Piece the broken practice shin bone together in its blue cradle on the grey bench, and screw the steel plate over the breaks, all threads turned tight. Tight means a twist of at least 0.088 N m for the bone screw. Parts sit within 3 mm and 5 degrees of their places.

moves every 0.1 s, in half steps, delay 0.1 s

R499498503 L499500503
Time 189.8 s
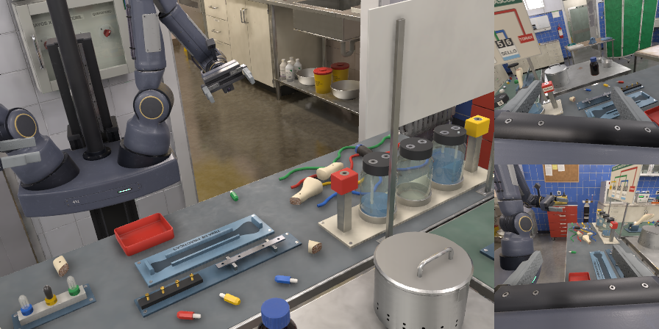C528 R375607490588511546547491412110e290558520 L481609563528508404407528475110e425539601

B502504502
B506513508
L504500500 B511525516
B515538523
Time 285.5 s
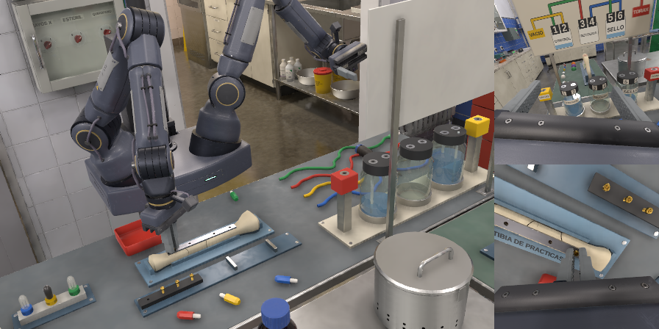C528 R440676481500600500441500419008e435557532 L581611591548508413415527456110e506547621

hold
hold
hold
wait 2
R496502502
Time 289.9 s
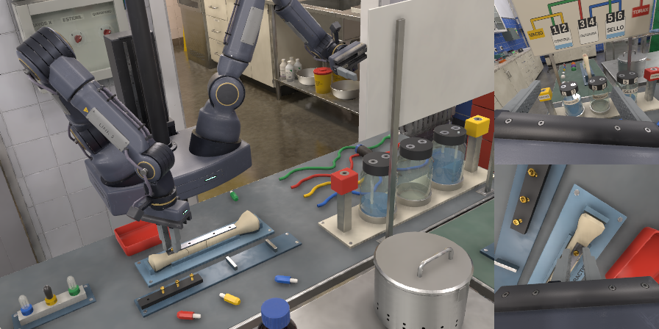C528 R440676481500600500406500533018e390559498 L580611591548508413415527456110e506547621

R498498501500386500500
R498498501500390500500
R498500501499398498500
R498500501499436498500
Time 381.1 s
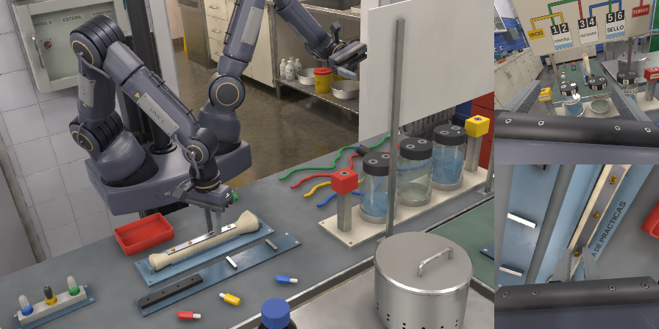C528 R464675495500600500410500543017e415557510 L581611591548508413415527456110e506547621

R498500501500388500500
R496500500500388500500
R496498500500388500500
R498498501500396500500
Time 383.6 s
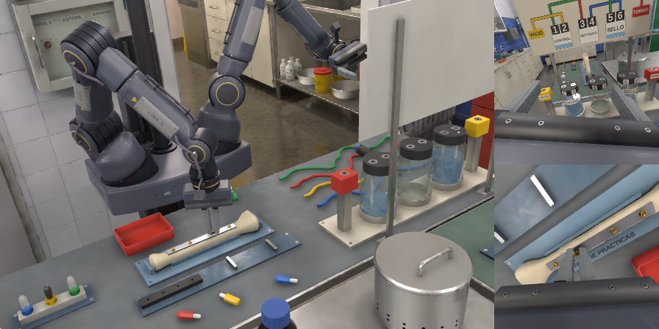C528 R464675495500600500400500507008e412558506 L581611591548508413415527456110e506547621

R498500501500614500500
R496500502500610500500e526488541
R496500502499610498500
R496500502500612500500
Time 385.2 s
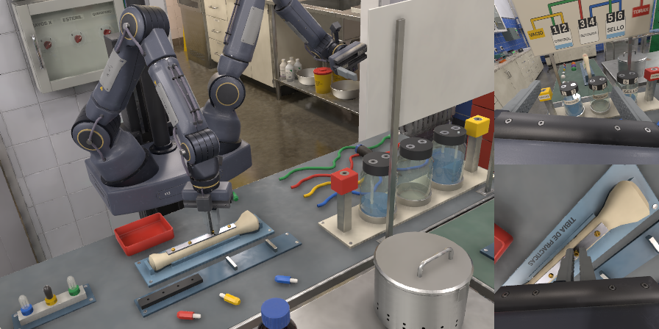C528 R464675495500600500599500483008e436557538 L581611591548508413415527456110e506547621

R498500501500612500500
R496500500500612500500e534526543
R496500500500612500500
R496500502500610500500
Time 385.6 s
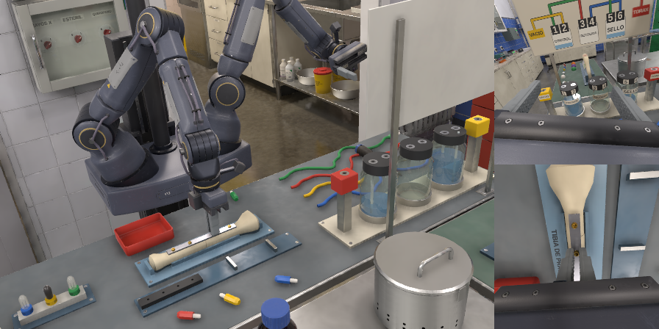C528 R464675495500600500544500410008e443561546 L581611591548508413415527456110e506547621

R498500501500612500500
R498500501500612500500
R497500499499610498500e531536536
R497500499499586498500
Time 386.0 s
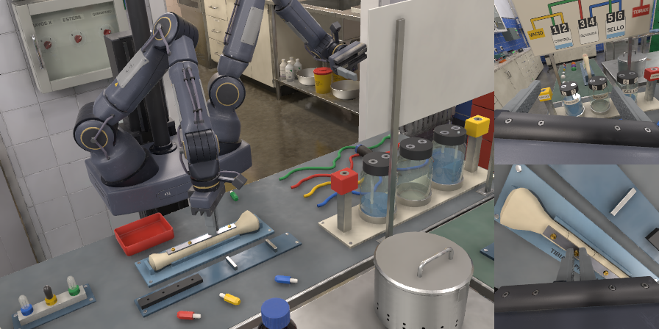C528 R464675495500600500472500404008e450567554 L581611591548508413415527456110e506547621

R497500499500540500500
R498500501500510500500
hold
hold
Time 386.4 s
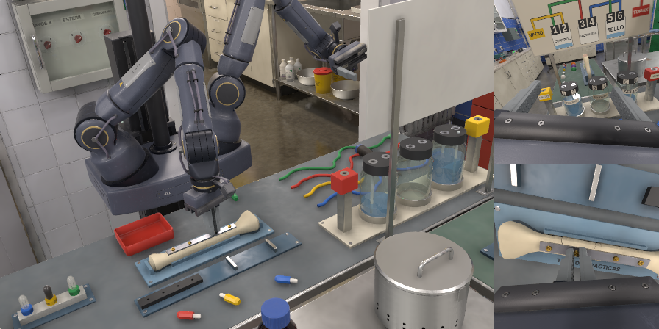C528 R464675495500600500430500429008e453571558 L581611591548508413415527456110e506547621

R498500501500500500510
R498500501500500500509
hold
hold
R496498500500474500500
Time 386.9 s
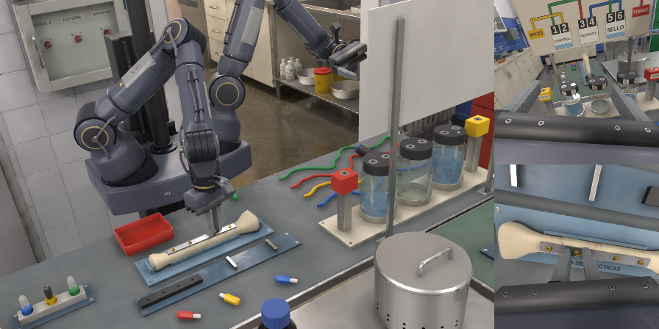C528 R464675495500600500430500429017e453572558 L581611591548508413415527456110e506547621

R496498500500430500500
R496498500500398500500
R498498501500388500500
R498498501500388500500e473472467
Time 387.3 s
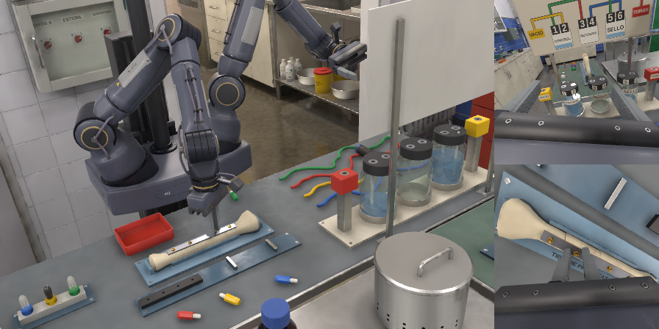C528 R464675495500600500457499410017e450567554 L581611591548508413415527456110e506547621

R498498501500390500500
R498500501500388500500
R498500501500386500500
R496498502500390500500
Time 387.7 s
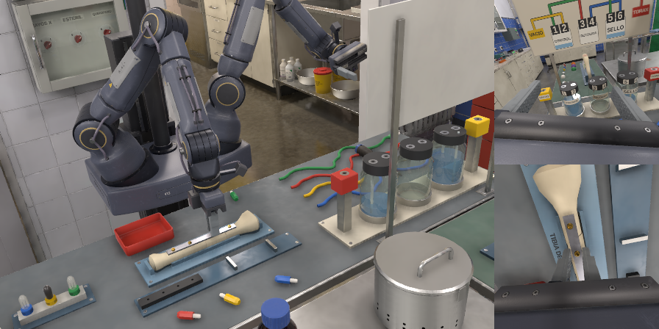C528 R464675495500600499549500413017e443561546 L581611591548508413415527456110e506547621

R496498502500390500500
R497498499500388500500
R497498499500390500500e473490462
R498498501500390500500
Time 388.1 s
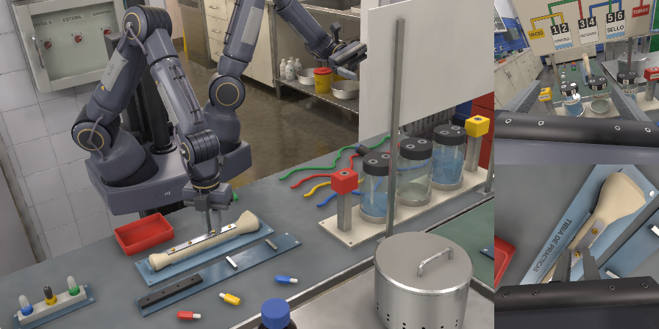C528 R464675495500600499595500468017e435556537 L581611591548508413415527456110e506547621

R498500501500390500500
R498500501500388500500
R497498499500388500500
R496498502500390500500
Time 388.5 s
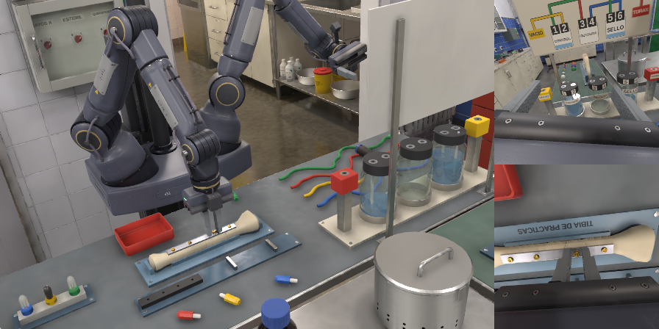C528 R464675495500600500587500549017e429555528 L581611591548508413415527456110e506547621

R496498502500388500500
R498500501500388500500
R497500499500388500500e480504468
R497498499500388500500
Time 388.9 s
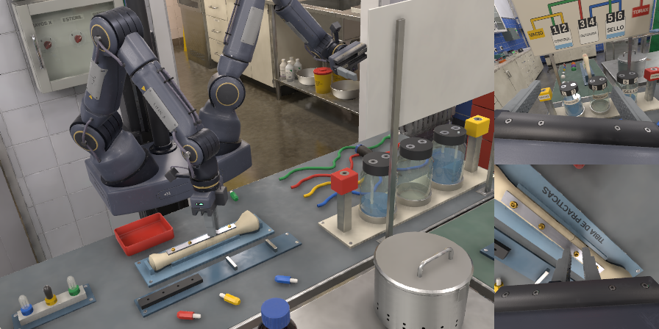C528 R464675495500600500513500599017e422555520 L581611591548508413415527456110e506547621

R498498501498390501500
R496500502498388501500
R496500502500390500500
R498498501500390500500
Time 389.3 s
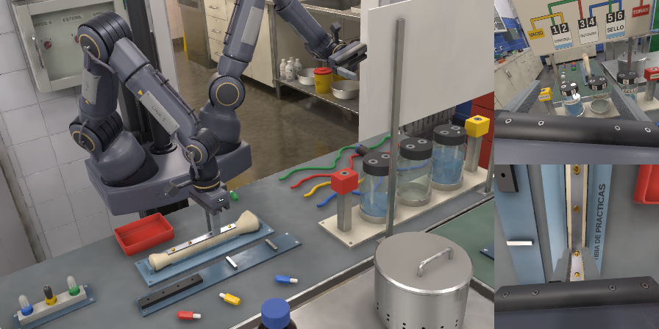C528 R464675495500600499434500575017e417556513 L581611591548508413415527456110e506547621

R498498501500390500500
R498500501500390500500
R497500499500390500500
R498498501500388500500e480514472
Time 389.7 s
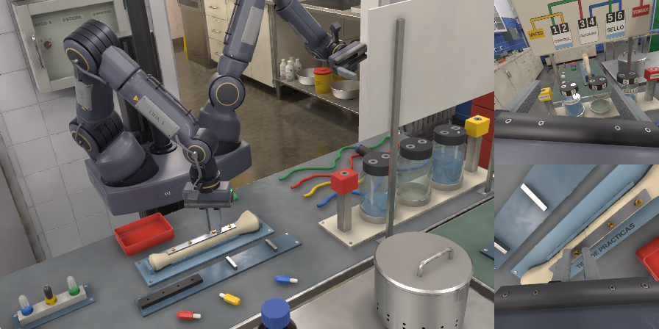C528 R464675495500600500400500502017e412559505 L581611591548508413415527456110e506547621

R496498502500390500500
R496500502500414500500
R497500499500458500500
hold
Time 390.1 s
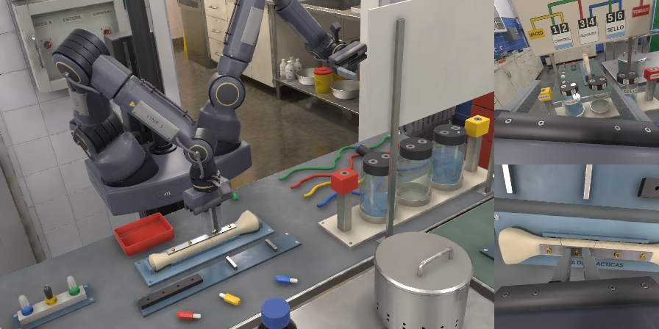C528 R464675495500600499427499432017e408562499 L581611591548508413415527456110e506547621

hold
hold
R496500502500502500483
hold
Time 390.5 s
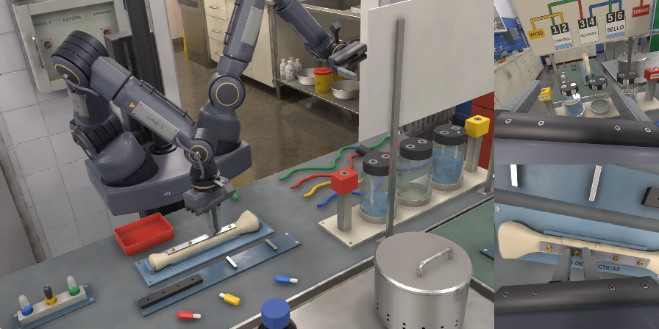C528 R464675495500600499430500428017e408562499 L581611591548508413415527456110e506547621

hold
hold
hold
hold
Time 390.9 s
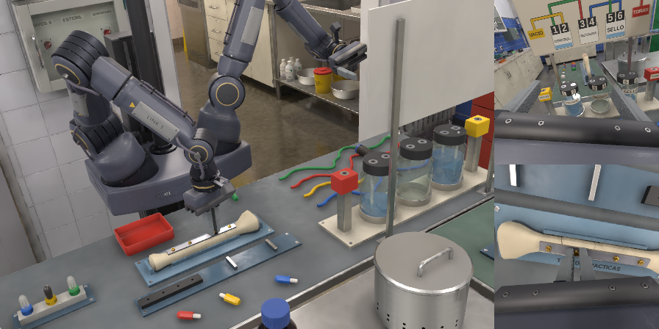C528 R464675495500600499430499429008e408562499 L581611591548508413415527456110e506547621

R498498501502524499500
R498500501502568499500
R498500501500600500500
R498500501500610500500
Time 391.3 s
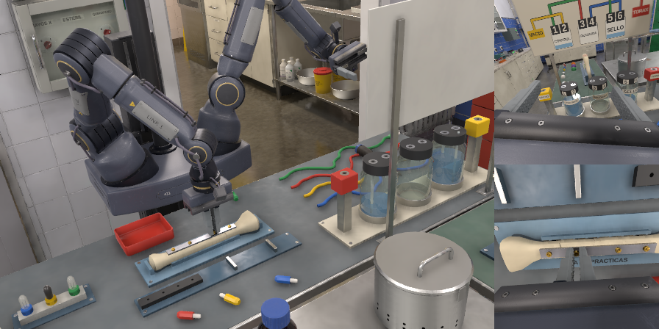C528 R464675495500600500410500456008e409561500 L580611591548508413415527456110e506547621

R497500499500610500500e526484534
R497500499500612500500
R497500499500614500500
R497500499500610500500
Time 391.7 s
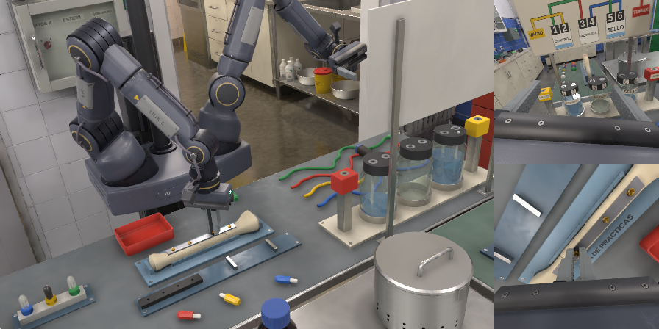C528 R464675495500600500407500538008e414558507 L581611591548508413415527456110e506547621

R497500499500610500500
R496500502500610500500
R496500502500610500500
R496500502500610500500
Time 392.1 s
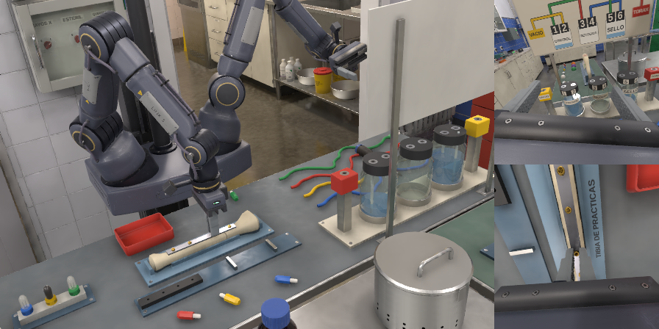C528 R464676495500600500456500590008e419556514 L581611591548508413415527456110e506547621

R496500502500612500500e532496542
R496500502501610502500
R496500502501612502500
R496500502500610500500
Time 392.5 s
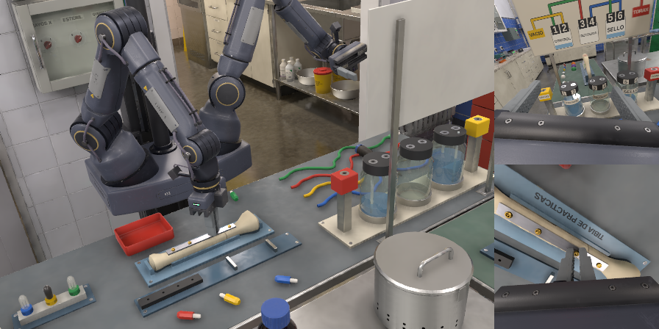C528 R464676495500600500547500588008e425555523 L581611591548508413415527456110e506547621

R496500502500610500500
R496500502500610500500
R498500501500610500500
R498500501500612500500
